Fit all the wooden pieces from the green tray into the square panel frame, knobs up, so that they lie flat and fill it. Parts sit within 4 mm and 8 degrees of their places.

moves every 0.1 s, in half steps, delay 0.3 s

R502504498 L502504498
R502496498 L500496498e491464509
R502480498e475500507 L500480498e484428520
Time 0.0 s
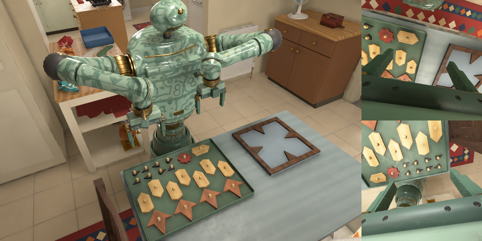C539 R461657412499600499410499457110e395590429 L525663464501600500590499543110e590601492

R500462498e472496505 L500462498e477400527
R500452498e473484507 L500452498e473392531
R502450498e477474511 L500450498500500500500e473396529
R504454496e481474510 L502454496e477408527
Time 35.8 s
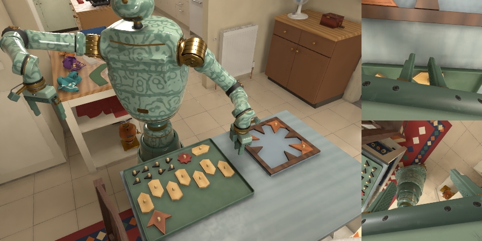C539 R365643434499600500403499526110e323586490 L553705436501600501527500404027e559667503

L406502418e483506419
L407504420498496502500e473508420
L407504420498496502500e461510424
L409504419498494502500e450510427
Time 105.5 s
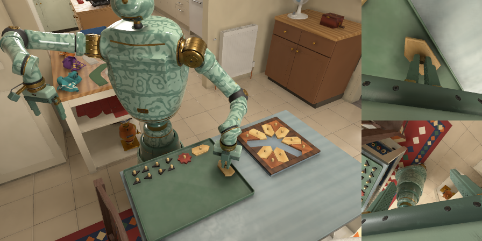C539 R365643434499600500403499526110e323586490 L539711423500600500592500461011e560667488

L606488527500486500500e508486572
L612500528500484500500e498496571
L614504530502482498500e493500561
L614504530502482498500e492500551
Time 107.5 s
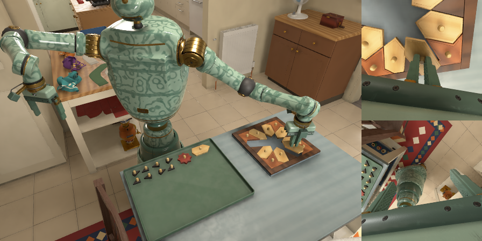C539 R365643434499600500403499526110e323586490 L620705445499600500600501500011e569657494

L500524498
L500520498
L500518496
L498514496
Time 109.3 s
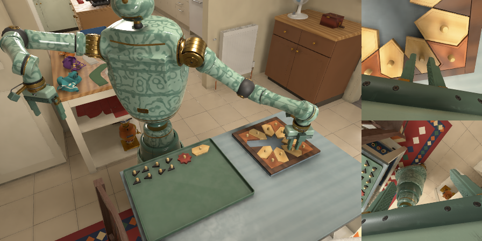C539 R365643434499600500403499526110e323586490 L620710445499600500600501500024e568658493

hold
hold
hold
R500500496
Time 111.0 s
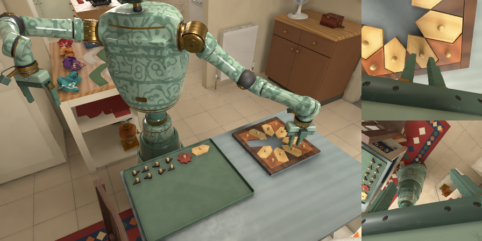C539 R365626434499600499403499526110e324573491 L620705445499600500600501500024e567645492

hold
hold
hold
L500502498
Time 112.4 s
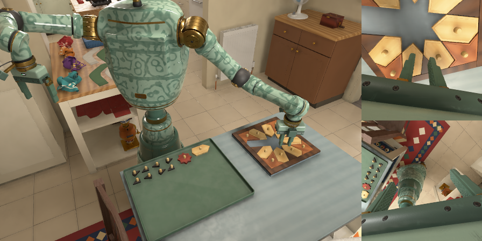C539 R365623434499600500403499526110e325569491 L607705446500600500599500487027e561647500

L388504506500532502500e458512559
L390502504500532502500e462508554
L390504506502532504500e465506552
L388504506502532504500e465504548
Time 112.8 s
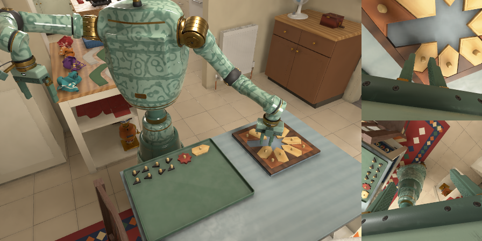C539 R365623434499600500403499526110e325569491 L585704448500600500593500464027e553651510

L388504504500532502500e467504546
L388502504500532502500e466504542
L388502504500532502500e468504538
L390502506502532502500e467502534
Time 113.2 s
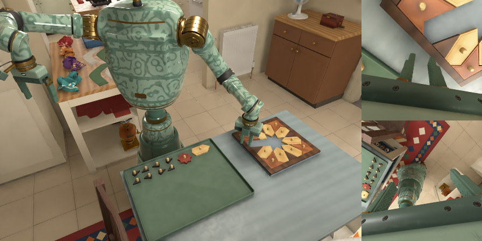C539 R365623434499600500403499526110e325569491 L566704449500600501585500447027e546654517

L390504506502532502500e467502530
L390504504500532502500e469502526
L394504504500532502500e472504523
L406508504500530502500e476502521
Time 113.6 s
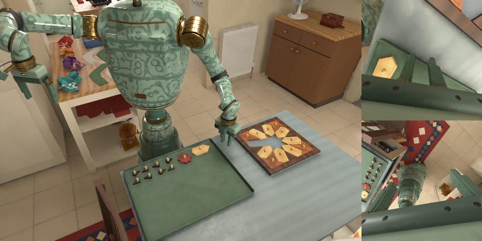C539 R365623434499600500403499526110e325569491 L540704451500600501568500427027e540656520

L430520504500526502500
L456526501500522502500
L480520498
hold
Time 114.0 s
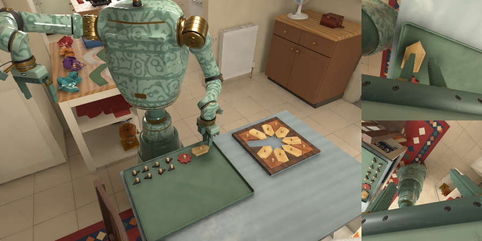C539 R364623434499600500403499526110e325569491 L519705453500600501550500413027e533659520

hold
L500502498
hold
hold
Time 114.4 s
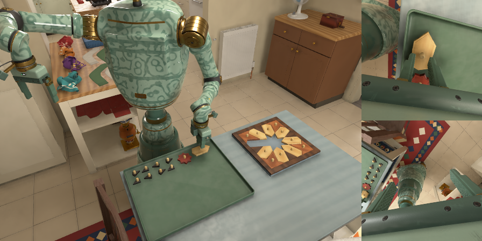C539 R365623434499600499403499526110e325569491 L513708453500600501541501409027e532660519

L500502498
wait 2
L500504498
L500518496
L497530494
L497532492
L499524494
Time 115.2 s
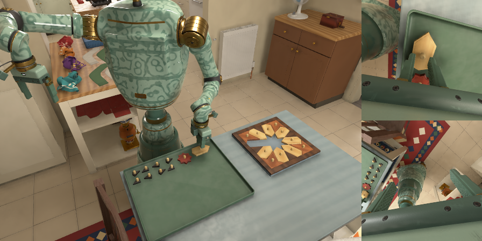C539 R365623434499600499403499526110e325569491 L513709454500600501541501409027e532660520

L500514498
hold
hold
L500502496502500498473
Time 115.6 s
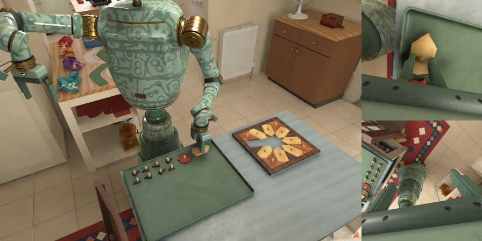C539 R365623434499600499403499526110e325569491 L513714453500600501541501409027e533660519

hold
L498504496500500500500
hold
L500500498
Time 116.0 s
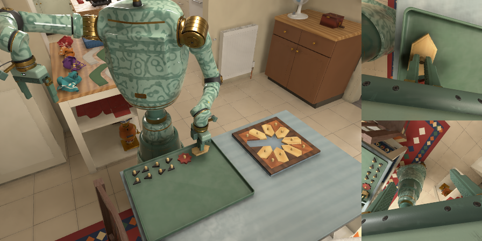C539 R365623434499600499403499526110e325569491 L513714453500600501541501409011e533660519

L500482498
L504462498
L526450501502502500500
L555450502502504500500e534474533
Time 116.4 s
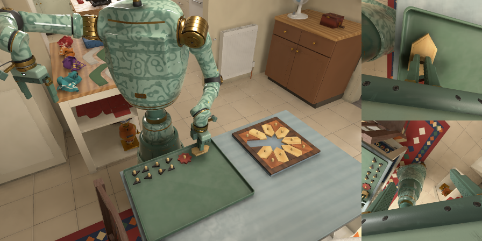C539 R365623434499600499403499526110e325569491 L513714453500600501541501409010e533660519

L583466503500510500500e554460538
L603486507500516500500e567448545
L614500508500520500500e566444547
L616502507500520498500e551446547
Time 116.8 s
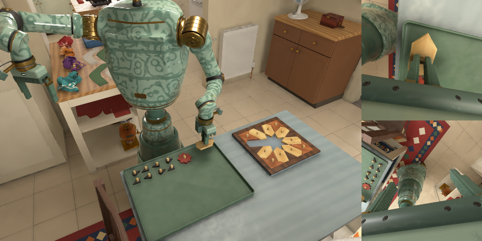C539 R364623434499600499403499526110e325569491 L520703454500600501539501408010e535658520

L615502505500520498500e539450544
L613502506500520500500e530456539
L614502508500520500500e526460533
L612502510500520498500e521466528
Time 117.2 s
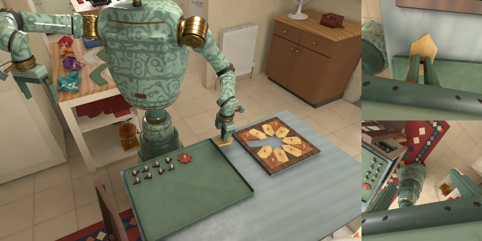C539 R365623434499600499403499526110e325569491 L544702456500600501526501403010e548650524

L607504506500520498500e517472522
L597508505500518500500e512480515
L573516504500512500500e501490512
L549524505500508498500
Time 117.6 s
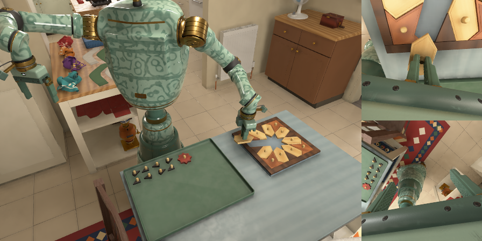C539 R365623434499600499403499526110e325569491 L567702458500600501512501401010e556643526

L522518502
hold
L498504496
hold
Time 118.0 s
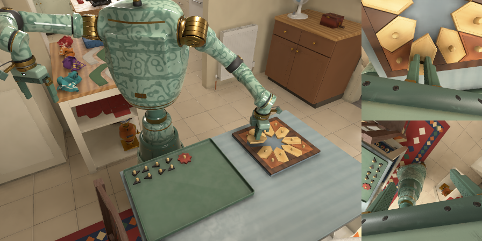C539 R365623434499600499403499526110e325569491 L582705459500600500503500400010e559641524

hold
L500514496
L500524496
L500528496
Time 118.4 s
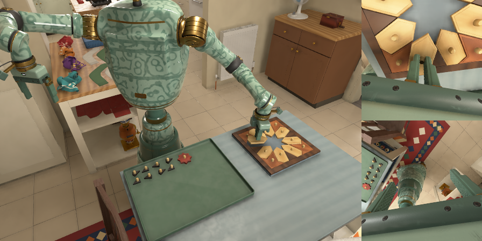C539 R365623434499600500403499526110e325569491 L582705459500600500503500400011e558642524

L498524498
L498520498
L498518498
L498514498
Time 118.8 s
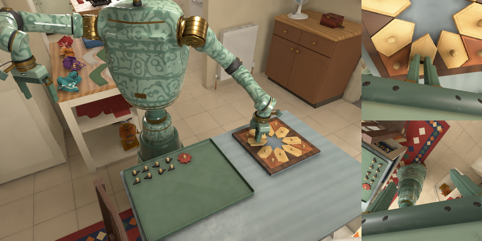C539 R365623434499600499403499526110e325569491 L582709459500600500503500400010e558643523

L498510498
hold
L498506496
hold
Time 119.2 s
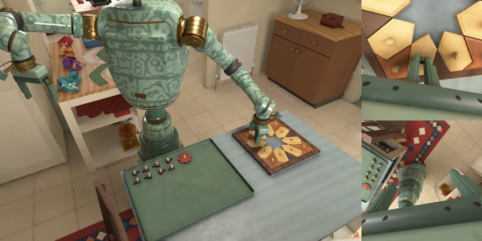C539 R365623434499600499403499526110e325569491 L582712459500600500503500400010e556644523

hold
L498506496500500502514
hold
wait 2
L498492498
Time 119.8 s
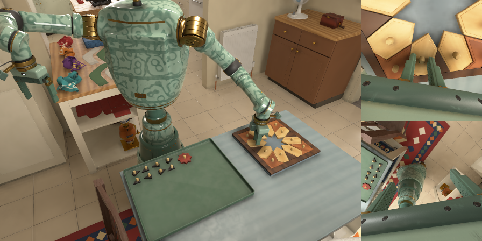C539 R365623434499600499403499526110e325569491 L582712459500600500503500400024e556644523

L498474496e501488524
L482464486
L454468467
L430480451
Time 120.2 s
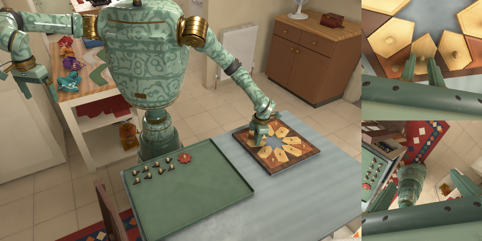C539 R365623434499600499403499526110e325569491 L582711459500600500503500400024e557644523

L413494445
L406502446e488518483
L400504447e482522480
L398504451e482522480
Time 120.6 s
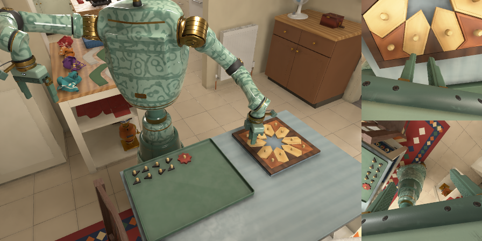C539 R365623434499600499403499526110e325569491 L572705452500600500503500400024e559643521

L396504455e482522480
L395502459e478524478
L393502463e474524479
L392502470e468524481
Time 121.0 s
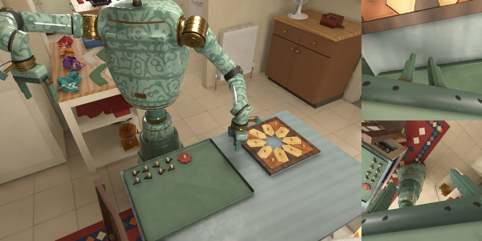C539 R365623434499600499403499526110e325568491 L551705442500600501503501400024e556648512

L393504476e462526484
L391504480e458526486
L390504484e452526487
L390502490e449526492
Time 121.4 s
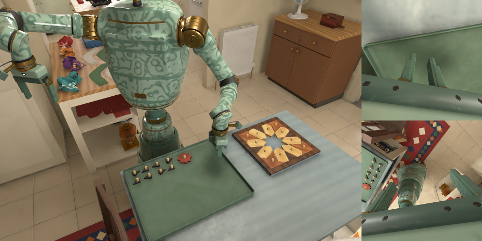C539 R365623434499600499403499526110e325569491 L529705436501600501503501400024e550655502

L391502496e443524496
L389502500e439522499
L390504504500502500500e436518503
L394506508
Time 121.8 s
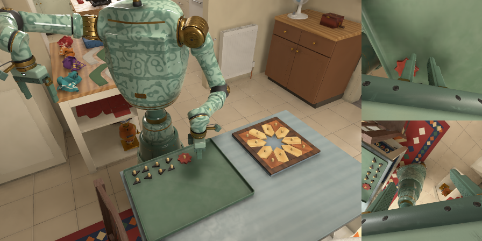C539 R365623434499600500403499526110e325569491 L507705433501600501503501400024e539662495

L401506511
L419514511
L442524506
L466526504
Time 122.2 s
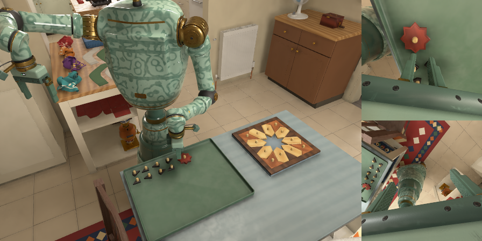C539 R364623434499600499403499526110e325569491 L485705435501600501502501400024e523666491

L486516500
hold
hold
hold
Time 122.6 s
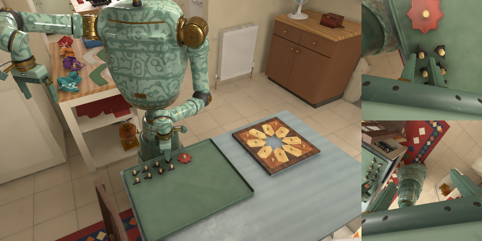C539 R364623434499600499403499526110e325569491 L474708437501600501502501400024e516667490

L500520498
L500534498
L500534498
L500524498
L500514498
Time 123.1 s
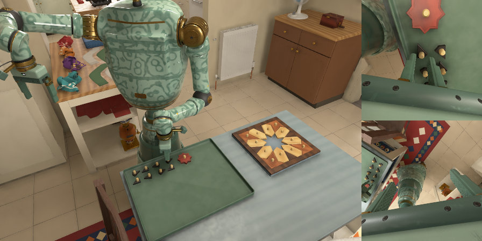C539 R364623434499600499403499526110e325569491 L474710437501600501502501400024e517667490

hold
hold
L500504498500500500476
hold
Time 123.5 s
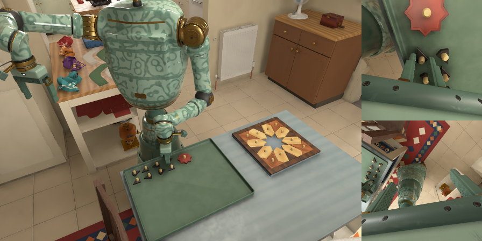C539 R364623434499600499403499526110e325569491 L474714437501600501502501400024e519667489

hold
hold
L498502496
L498484496
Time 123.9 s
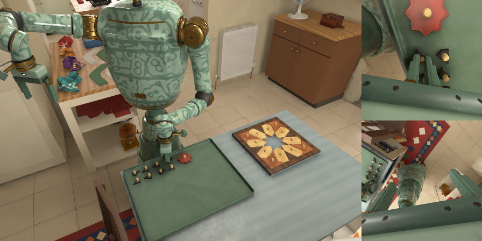C539 R364623434499600499403499526110e325569491 L474714437501600500502500400011e519667489

L504464498
L525452503502498500500
L549452509502496500500
L578468516502492500500
L599488521500488498500
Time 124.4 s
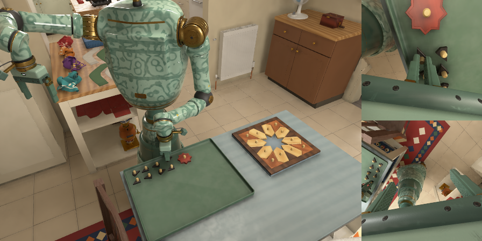C539 R364623434499600500403499526110e325569491 L474710437500600500502500400011e518667490

L609500524500486498500
L611502522500486498500e586468573
L609504522502484500500e579462574
L609504524502484500500e575456576
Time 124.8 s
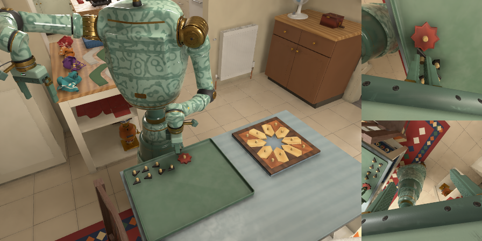C539 R364623434499600500403499526110e325569491 L489703441500600501507501400011e524666497

L609502524500486498500e571450577
L609502522500486498500e561448578
L609502522500484498500e548448575
L609504524502484498500e536450574
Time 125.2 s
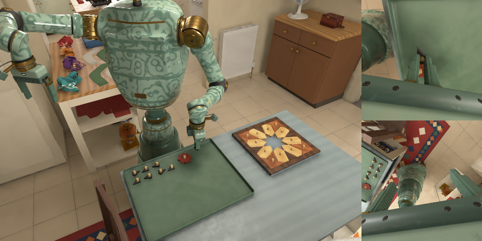C539 R365623434499600500403499526110e325569491 L509703445499600501517501401011e540660508

L609504524500484498500e526452572
L609502524500486500500e519454566
L607502524500486500500e513460559
L607504524502484498500e508464551
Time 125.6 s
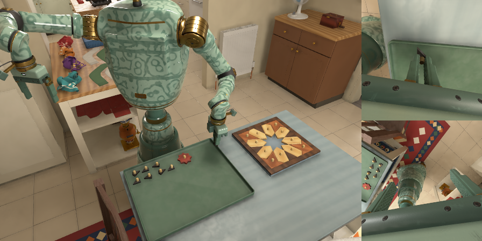C539 R365623434499600500403499526110e325569491 L534703451500600501529501404011e550651518

L607504524502484498500e505470546
L607502524500484498500e504472538
L607502524500484500500e503476532
L607504524500486498500e505480524
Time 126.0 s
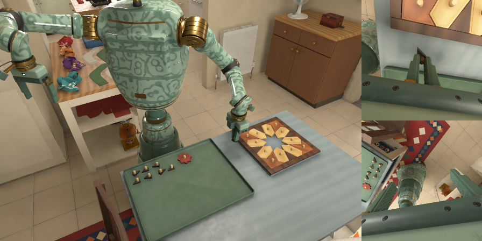C539 R365623434499600499403499526110e325569491 L557703457499600501539501408011e555644525

L607504524500486498500e508484515
L605504523500484498500e509486507
L599504521500484500500e510488501
L591508520500486500500e510492495
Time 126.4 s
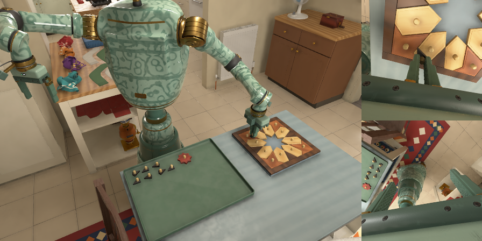C539 R365623434499600499403499526110e325569491 L577702462499600501548501412011e558640528

L568516517
L545522509502496498500
L521518504502498498500
hold
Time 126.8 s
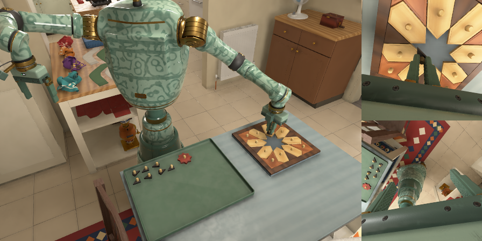C539 R365623434499600499403499526110e325569491 L601703467499600500558501419011e562638524

hold
L498504498
L498506498
L500516496
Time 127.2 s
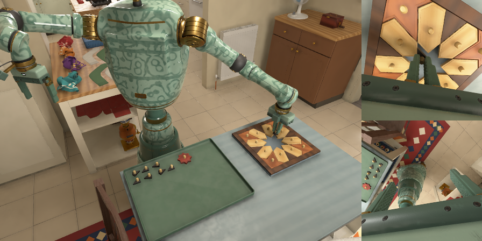C539 R365623434499600500403499526110e325569491 L607705469500600500560501420011e563639522

L499526494
L498528496
L498524498
L498520498
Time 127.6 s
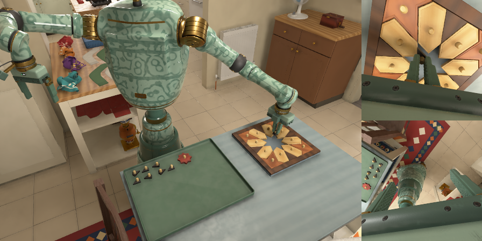C539 R365623434499600499403499526110e325569491 L607706469500600500560501420011e562639522

L500518498
L500514502
L500508502
L500504502
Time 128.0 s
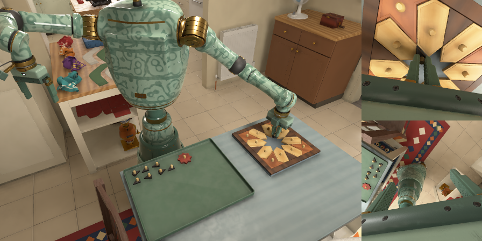C539 R365623434499600499403499526110e325569491 L607711468499600500560501420011e561641520

hold
hold
hold
L500504498500500500510
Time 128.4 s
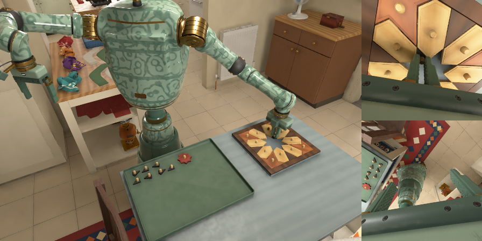C539 R364623434499600499403499526110e325569491 L607712469500600500560500420011e561641520

L500504498500500500508
L500504498
hold
L498492496
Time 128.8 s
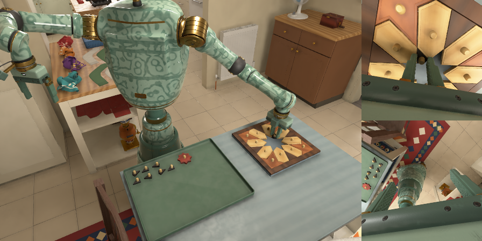C539 R365623434499600500403499526110e325569491 L607713469500600500560500420020e561641520

L496470496
L475460489
L441468476
L412484467502500500507e476506535
L395494461e471512529
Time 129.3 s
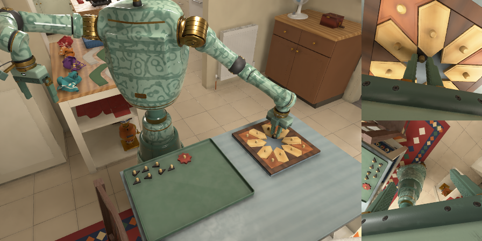C539 R365623434499600500403499526110e325569491 L607710469500600500560500420019e561640521

L387502458e470514523
L387504456e474514519
L385504456e475516513
L385504456e477516507
